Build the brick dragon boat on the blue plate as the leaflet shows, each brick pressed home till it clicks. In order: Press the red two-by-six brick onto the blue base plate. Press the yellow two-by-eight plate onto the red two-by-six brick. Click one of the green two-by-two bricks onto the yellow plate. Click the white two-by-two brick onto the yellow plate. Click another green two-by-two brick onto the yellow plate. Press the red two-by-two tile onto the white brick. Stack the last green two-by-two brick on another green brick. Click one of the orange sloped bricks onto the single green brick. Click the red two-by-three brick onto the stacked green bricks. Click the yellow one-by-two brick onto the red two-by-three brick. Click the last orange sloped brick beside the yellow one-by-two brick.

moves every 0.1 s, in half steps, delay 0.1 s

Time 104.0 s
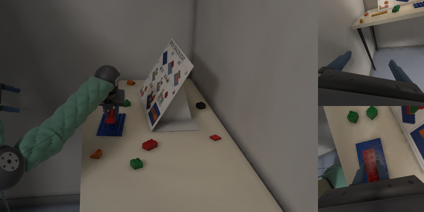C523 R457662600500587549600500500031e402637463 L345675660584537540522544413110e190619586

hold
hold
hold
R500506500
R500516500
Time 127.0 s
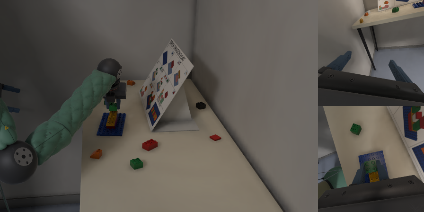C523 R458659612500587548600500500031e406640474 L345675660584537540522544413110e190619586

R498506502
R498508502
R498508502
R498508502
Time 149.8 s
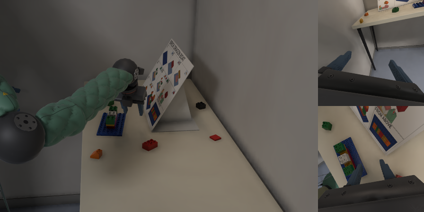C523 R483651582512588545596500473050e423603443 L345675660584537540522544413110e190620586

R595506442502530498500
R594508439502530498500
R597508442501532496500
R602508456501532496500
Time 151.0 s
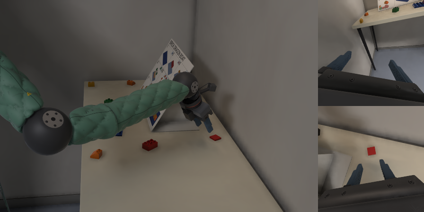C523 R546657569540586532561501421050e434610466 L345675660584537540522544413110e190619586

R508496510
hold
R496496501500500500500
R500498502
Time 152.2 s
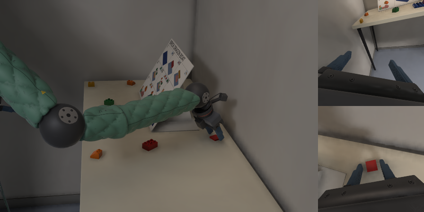C523 R559670577542586530557500418050e438614481 L345675660584537540522544413110e190619586

hold
hold
R498496502500500500460
R498496502500500500460
R498496502500500500460
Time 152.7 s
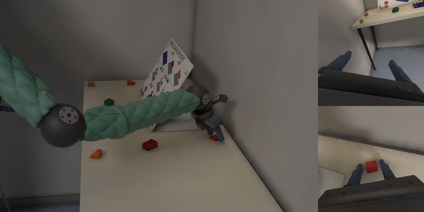C523 R559670577542585530557500418050e438614481 L345675660584537540522544413110e190619586

R498496500500500500460
R498496500500500500490
R498496500500500498490
R498496502500500498490
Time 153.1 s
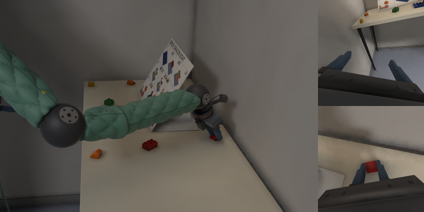C523 R559670577542586530557500418031e438614481 L345675660584537540522544413110e190619586

hold
hold
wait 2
R498470500498498500500
R494440499498496500500
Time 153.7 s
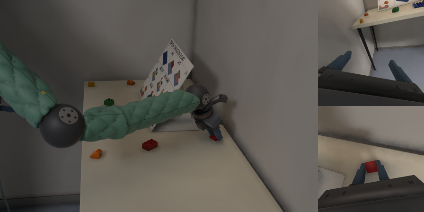C523 R559670577543585530557500418031e438614481 L345675660584537540522544413110e190619586

R482412496500488500500
R465404492500476500500
R441414478500470500500
R418436471502470502500
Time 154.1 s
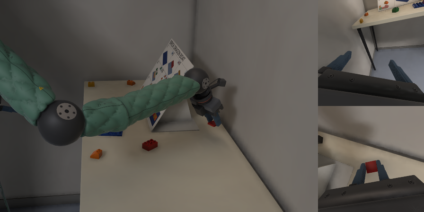C523 R554653575540585534567499425031e439609474 L345675660584537540522544413110e190619586

R401462467502470502500
R392478471500470500500
R384490486500470500500
R382494504502470502500
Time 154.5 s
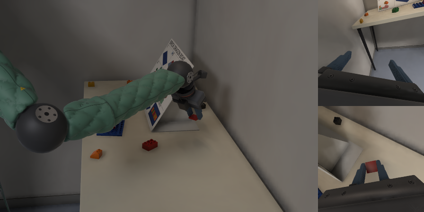C523 R537646569533585541579499439031e433603455 L345675659584537540522544413110e190619586

R383496518502472502500
R384496531500472500500
R386498542500472500500
R391498547500474502500
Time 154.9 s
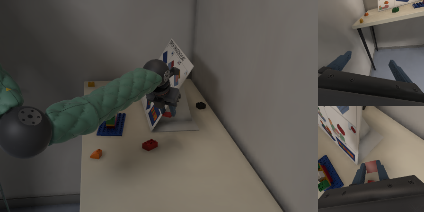C523 R510646573522585547591499459031e426601445 L345675660584537540522544413110e190620586

R392498551502474502500
R391498553502474500500
R393500556500474500500
R397500554500476500500
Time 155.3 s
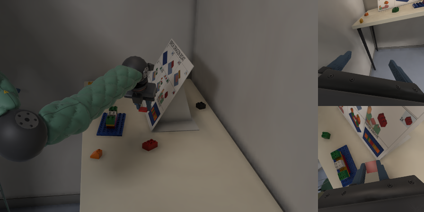C523 R490646582514585551597500474031e424602444 L345675660584537540522544413110e190620586

R395502556500476500500
R399504555500478500500
R408512553500480502500
R426522545500482502500
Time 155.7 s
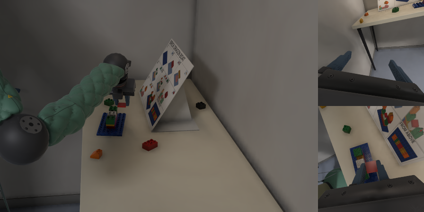C523 R466647595504585552600499493031e423607447 L345675660584537540522544413110e190620586

R453530528500488500500
R475532513
R491522504 L498498500
hold
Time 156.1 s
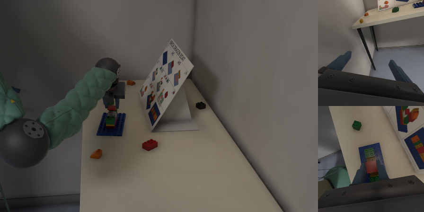C523 R458654600500585552600500500031e422612451 L345675660584537540522544413110e190620586

R498500502500500500500
hold
hold
R500496500
hold
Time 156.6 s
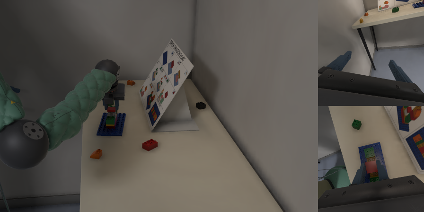C523 R457655601500585552600500500031e422613452 L345675660584537540522544413110e190620586

hold
hold
R498496500
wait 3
R498502502
R498508502
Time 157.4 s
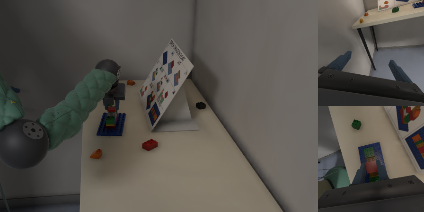C523 R458654600500585552600500500031e422612452 L345675660584537540522544413110e190620586

R498508502
R498506500
R498508500
R498510500
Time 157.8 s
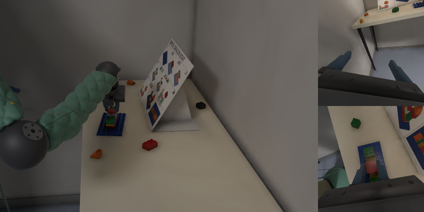C523 R458656600500585552600500500031e421613452 L345675660584537540522544413110e190620586

R498512502
R498518502
hold
hold
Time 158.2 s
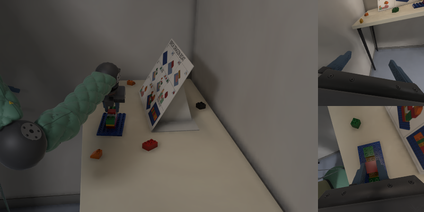C523 R458657600500585553600500500031e421613451 L345675659584537540522544413110e190620586

R498510502
R498500502
R498492502
R498484502
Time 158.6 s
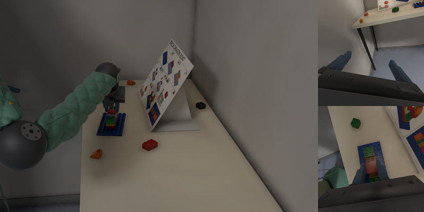C523 R458657600500585553600500500031e421613451 L345675660584537540522544413110e190620586

R496484501
hold
hold
hold
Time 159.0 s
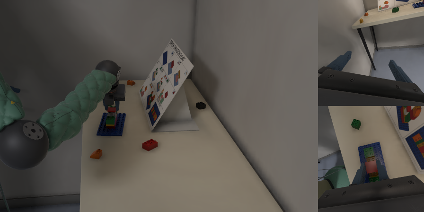C523 R458655600500585552600500500031e422613452 L345675660584537540522544413110e190620586

hold
R498500502
R498502502
R498506502
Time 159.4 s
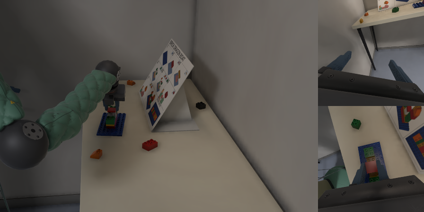C523 R458655600500585552600500500031e422613452 L345675660584537540522544413110e190620586

R498506502
R498508502
R498510502
R498512500
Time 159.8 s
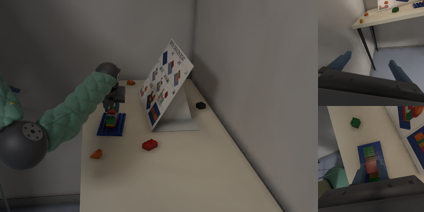C523 R458657600500585552600500500031e421613452 L345675660584537540522544413110e190620586

R498516500
hold
R498512500
hold
hold
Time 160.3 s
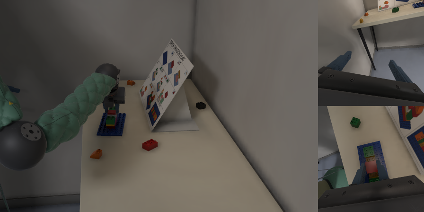C523 R458658600500585553600499500031e421614452 L345675660584537540522544413110e190620586

R498504500498500502510
R498498500498500502519
R498496502
R496492501
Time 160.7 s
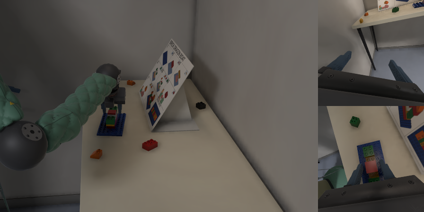C523 R458658600500585552600500500050e421614452 L346675660584537540522544413110e190620586

hold
R496492501
R496474507500504498500
R494456517500510500500
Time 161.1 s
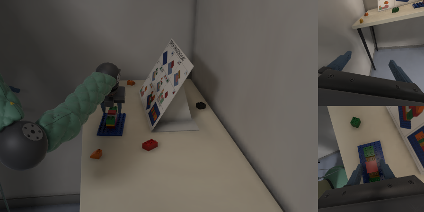C523 R458657600500585552600500500050e421613452 L345675659584537540522544413110e190620586

R488462542498520500500
R480478571496528499500
R472496588496534501500
R470506594496536501500
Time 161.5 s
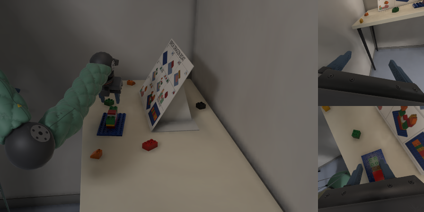C523 R455651611508586550599500484050e423618460 L345675660584537540522544413110e190620586

R473512592496536499500
R473514592496536499500
R472514586498534502500
R473514580498532502500
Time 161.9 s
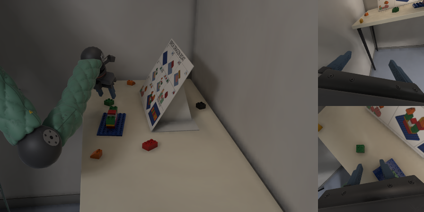C523 R449654631520587544591500458050e421632483 L345675660584537540522544413110e190620586

R476512568498526502500
R482506553498520500500
R489502530498512500500
hold
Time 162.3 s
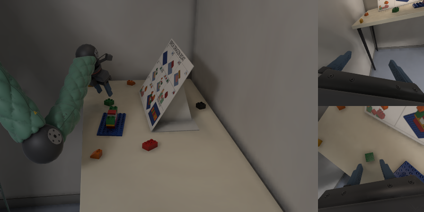C523 R445656644527588539582500443050e418640501 L345675660584537540522544413110e190619586

hold
hold
hold
hold
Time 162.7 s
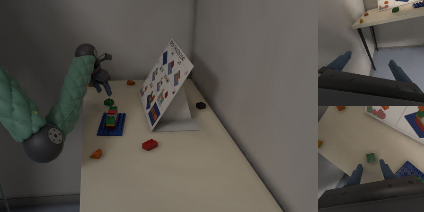C523 R445656644527588538582500442050e417641503 L345675660584537540522544413110e190619586

R498500500
hold
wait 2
R505514507
R509532516
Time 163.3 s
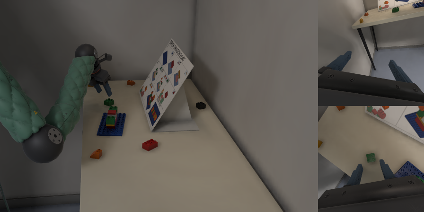C523 R445657644527588538582500442050e417641503 L345675660584537540522544413110e190619586

R512544521500502500500
R514544522
R512538517
R509528512
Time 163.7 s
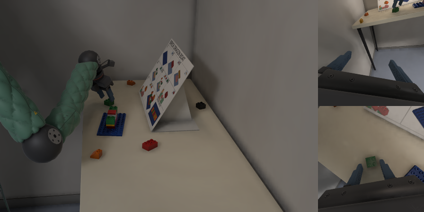C523 R448666648527589538581500442050e416642506 L345675660584537540522544413110e190619586

R505516507
hold
hold
R498498500500500500460
